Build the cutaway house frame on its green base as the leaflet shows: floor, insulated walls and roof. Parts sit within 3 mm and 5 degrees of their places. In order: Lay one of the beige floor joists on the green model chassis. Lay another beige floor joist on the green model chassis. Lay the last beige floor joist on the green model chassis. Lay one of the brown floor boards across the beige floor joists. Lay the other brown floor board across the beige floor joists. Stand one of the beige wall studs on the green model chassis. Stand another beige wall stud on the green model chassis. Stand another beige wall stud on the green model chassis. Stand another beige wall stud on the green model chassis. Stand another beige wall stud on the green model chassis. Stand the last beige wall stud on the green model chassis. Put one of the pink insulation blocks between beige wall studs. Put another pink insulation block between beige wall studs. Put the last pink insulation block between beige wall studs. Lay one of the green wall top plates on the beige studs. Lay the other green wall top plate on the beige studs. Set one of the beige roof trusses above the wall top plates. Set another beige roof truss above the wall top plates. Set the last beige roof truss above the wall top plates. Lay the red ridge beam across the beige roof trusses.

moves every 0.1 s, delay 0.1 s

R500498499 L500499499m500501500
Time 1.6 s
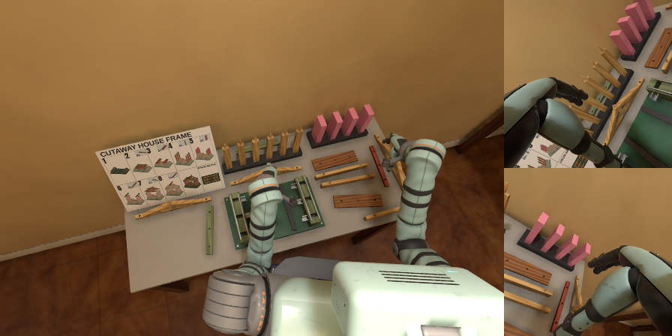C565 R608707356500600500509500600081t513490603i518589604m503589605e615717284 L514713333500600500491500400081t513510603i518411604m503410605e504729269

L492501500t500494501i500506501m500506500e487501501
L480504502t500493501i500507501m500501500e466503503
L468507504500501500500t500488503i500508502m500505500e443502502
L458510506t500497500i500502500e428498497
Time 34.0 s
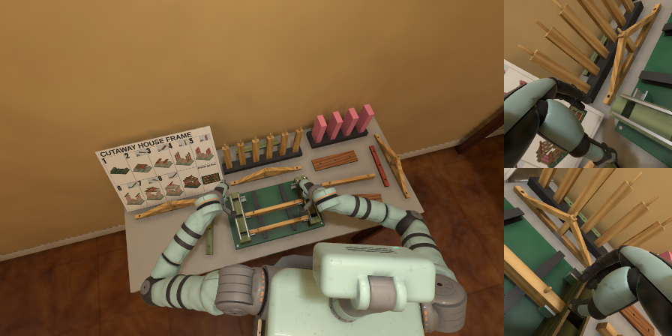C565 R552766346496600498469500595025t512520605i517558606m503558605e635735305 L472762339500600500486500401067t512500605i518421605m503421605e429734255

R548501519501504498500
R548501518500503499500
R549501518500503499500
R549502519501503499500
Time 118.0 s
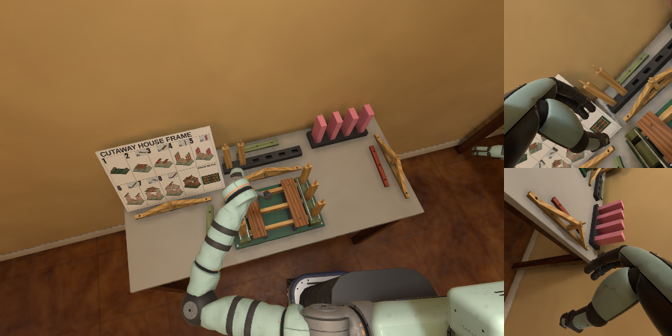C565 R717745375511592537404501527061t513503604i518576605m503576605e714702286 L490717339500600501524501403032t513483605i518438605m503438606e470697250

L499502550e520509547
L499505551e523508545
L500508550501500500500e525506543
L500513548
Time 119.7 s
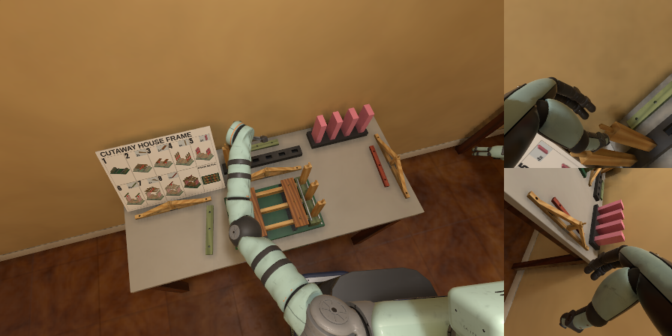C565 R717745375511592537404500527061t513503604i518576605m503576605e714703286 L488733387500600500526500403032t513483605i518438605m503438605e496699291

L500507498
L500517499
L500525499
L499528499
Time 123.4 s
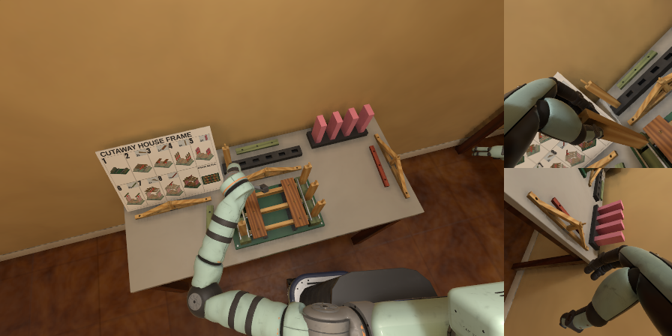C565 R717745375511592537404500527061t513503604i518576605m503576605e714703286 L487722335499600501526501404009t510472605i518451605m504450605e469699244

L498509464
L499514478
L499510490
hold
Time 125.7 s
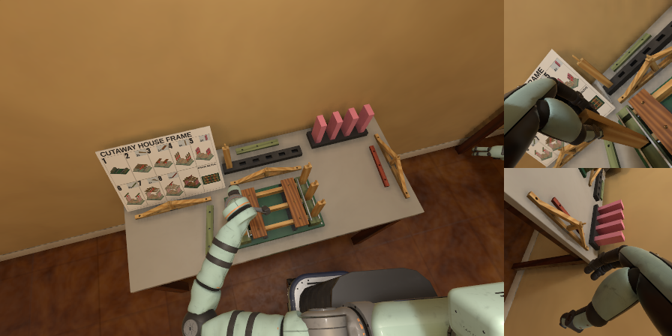C565 R717745375511592537404500527061t513503604i518576605m503576605e714703286 L487730324499600499532499405009t510472605i518451605m504450605e469701234

L500504500
L500506500
L500506499
L500507499
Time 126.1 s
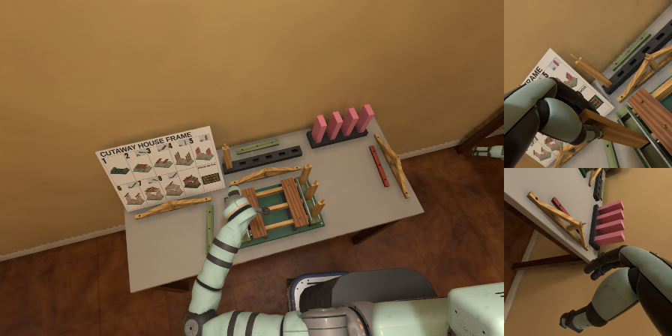C565 R717745375511592537404501527061t513503604i518576605m503576605e714702286 L487733325499600499532499405009t510472605i518451605m504450605e470703234

L500507499
L500504498
hold
L500499499
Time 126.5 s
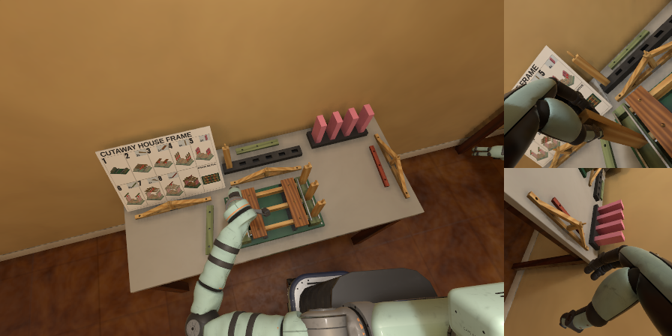C565 R717745375511592537404500527061t513503604i518576605m503576605e714703286 L487735325499600499532499405009t510472605i518451605m504450605e471704233

hold
hold
L499505499
L499511499
L500512499
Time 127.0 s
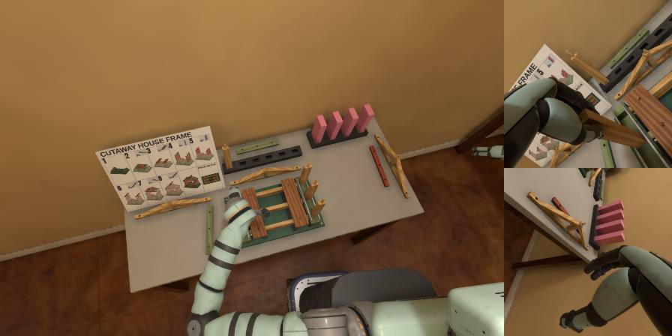C565 R717745375511592537404500527061t513503604i518576605m503576605e714702286 L487738325499600499532499405009t510472605i518451605m504450605e471706233

L500510499e505511498
L500505499
hold
hold
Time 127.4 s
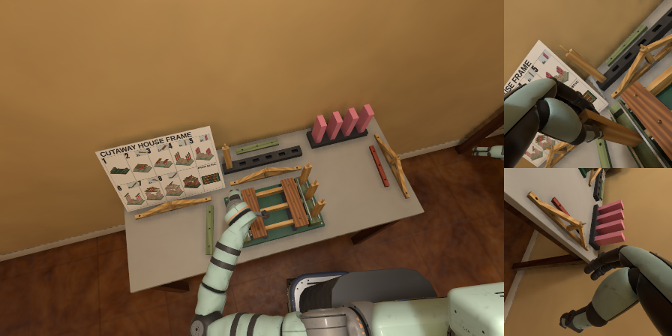C565 R717745375511592537404500527061t513503604i518576605m503576605e714703286 L487741325499600499532499405009t510472605i518451605m504450605e473709233

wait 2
L500499499t500497499i500499500m500500499
L500500499t501500500i500501500m500501500
Lt500501500i500499500m500499500
L500498499t500501500i500499500m500499500
Lt500501500i500498500m500498500
L499496499t500502500i500497500m500497500
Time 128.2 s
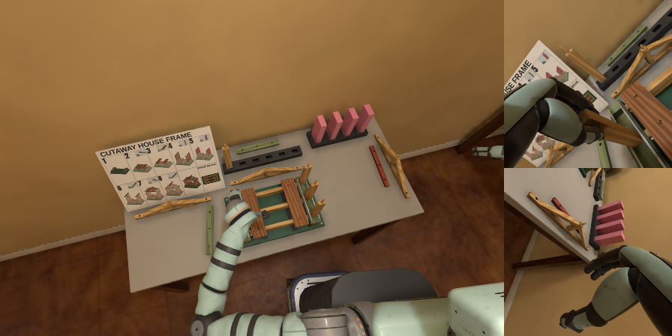C565 R717745375511592537404500527061t513503604i518576605m503576605e714703286 L487741325499600499532499405014t510474606i518449606m503448606e473709233

L499485499t501508499i500492500m500492500
L500471499t502509499i500490500m500491500
L500459501t502507499i499493500m500494500
L498454506
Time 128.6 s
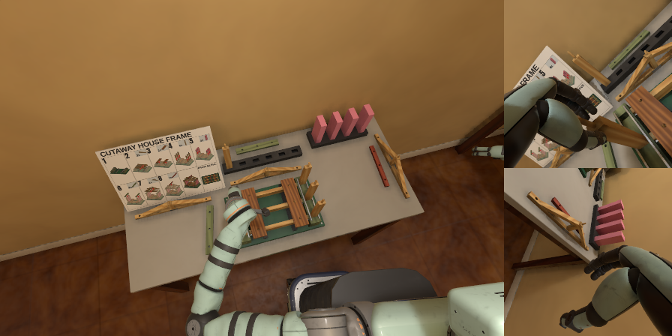C565 R717745375511592537404500527061t513503604i518576605m503576605e714703286 L487730325499600499532499405030t512482605i518440606m503439606e469702235

L495464523500501499500t501501500
L491478541500502499500e504495541
L488486549501502500500e511503547
L488490551e514505546
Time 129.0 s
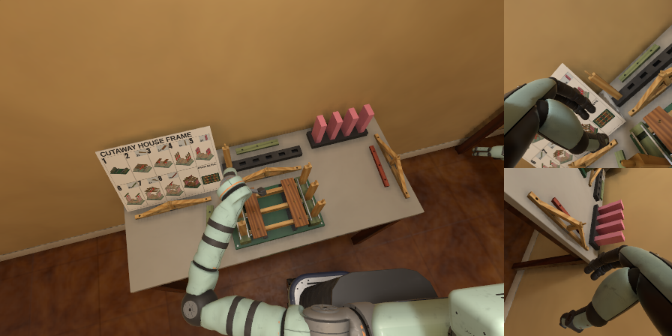C565 R717745375511592537404501527061t513503604i518576605m503576605e714702286 L483719341500600499530499405032t513483605i517439606m503439606e470697251

L489496550501501500500e518505546
L489502549501502500500
L489507549502502501500
L490513549502502501500
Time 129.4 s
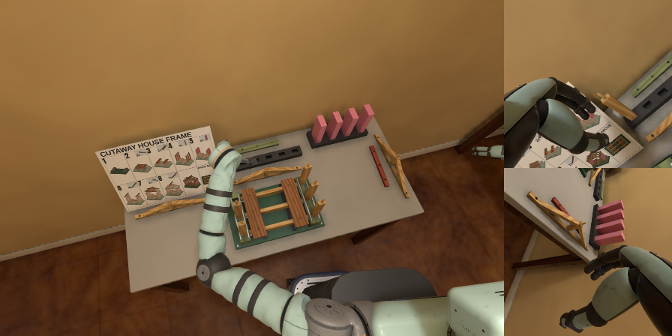C565 R717745375511592537404501527061t513503604i518576605m503576605e714702286 L478719363501600499528498404032t513483605i517439606m503439606e479698271

L490518548
L490522544502501501500
L494525529502501501500
L498525512
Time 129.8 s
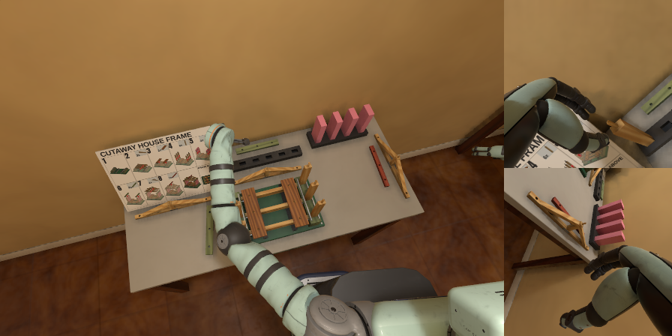C565 R717745375511592537404501527061t513503604i518576605m503576605e714702286 L474729382501600499526499403032t513483605i517439606m503439606e490695287

L499516502
hold
hold
hold
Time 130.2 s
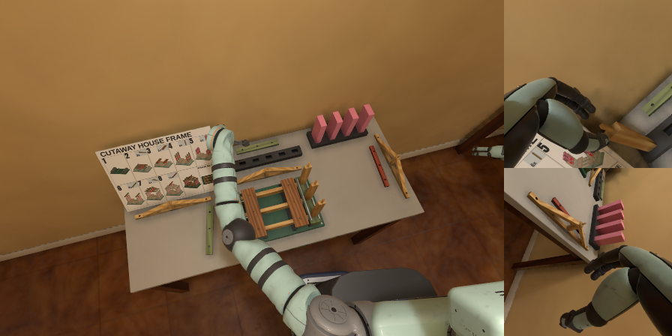C565 R717745375511592537404500527061t513503604i518576605m503576605e714702286 L473733383500600500526500403032t513483605i517439606m503439606e491697288

hold
L500508499
L500518499
L500525498
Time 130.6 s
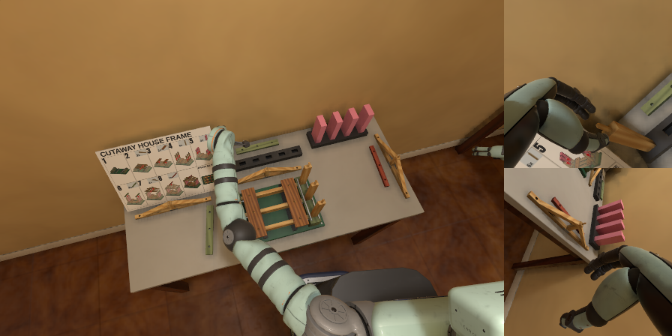C565 R717745375511592537404500527061t513503604i518576605m503576605e714702286 L473738383500600500526500403032t513483605i517439606m503439606e492698288

L500528498
L500526499
L500520499500501501500
L501510499
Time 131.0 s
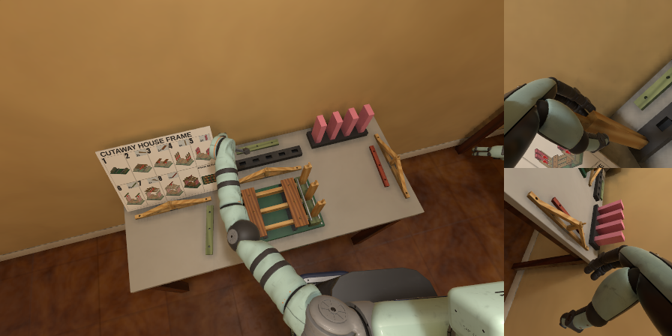C565 R717745375511592537404501527061t513503604i518576605m503576605e714702286 L473749383500600500525500403032t513483605i517439606m503439606e495701289

L500501498
hold
hold
hold
L500499499
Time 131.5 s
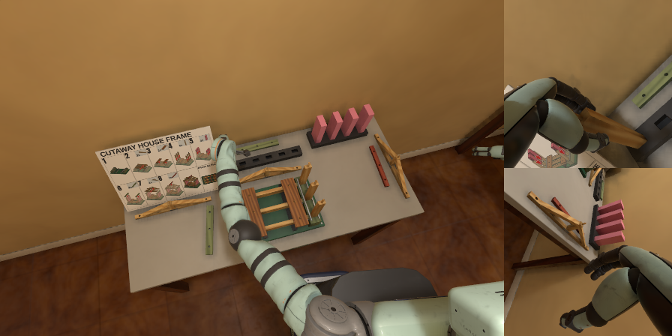C565 R717745375511592537404500527061t513503604i518576605m503576605e714702286 L473750383499600500525500403032t513483605i517439606m503439606e495702289

Lt501487500i500509500m500510500
Lt501486500
Lt501486500i500509500m500509500
Lm500504499
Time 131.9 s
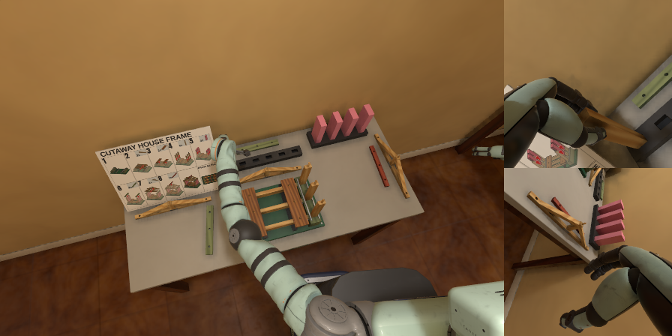C565 R717745375511592537404500527061t513503604i518576605m503576605e714702286 L473750383499600500525500403012t514472605i517447606m503448606e496702289

Lt500493499i500504499m500503499
Lt500489497i500506498m500505498
Lt501485495i500508497m500506497
Lt500483494i500509496m500508496
Lt500482494i500511496m501509496
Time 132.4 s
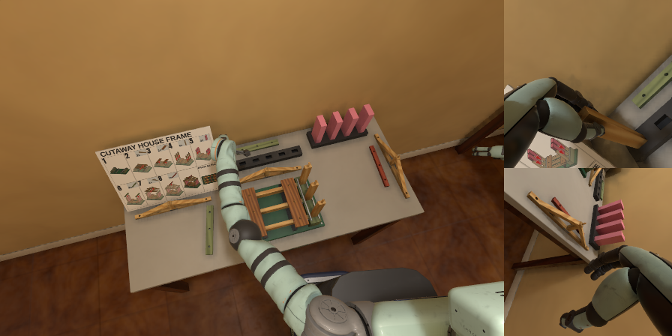C565 R717745375511592537404500527061t513503604i518576605m503576605e714702286 L473750383499600500525500403009t514470605i518448606m503449606e496701289

Lt499481493i500512496m501510496
hold
hold
hold
